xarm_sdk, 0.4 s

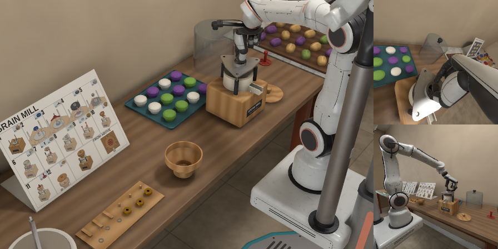R 519 -194 219, -4 5 -100, 67 -74 -6, 0, tips 25 55 154, 26 77 156, 9 64 89, -14 61 79, -31 59 72. Base. Camera -419 1211 1275, 50 -59 -63, -76 -65 1
arm.set_servo_cartesian([519.0, -194.1, 218.7, -176.4, 0.1, 42.2])
arm.set_gripper_position(0)
arm.move_thumb(24.6, 54.7, 154.2)
arm.move_index(26.2, 76.8, 156.1)
arm.move_middle(9.3, 64.1, 88.7)
arm.move_ring(-14.1, 60.9, 79.5)
arm.move_little(-31.0, 59.0, 72.0)
base.move(0.0, 0.0, 0.0)

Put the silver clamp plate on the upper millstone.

arm.set_servo_cartesian([518.7, -194.5, 213.8, -176.1, -0.1, 42.3])
arm.move_thumb(25.4, 64.5, 149.3)
arm.move_index(28.2, 65.0, 149.1)
arm.move_middle(9.3, 63.3, 89.4)
arm.move_ring(-14.3, 61.3, 79.2)
arm.move_little(-30.4, 59.0, 72.0)
base.move(0.2, 0.0, 0.0)
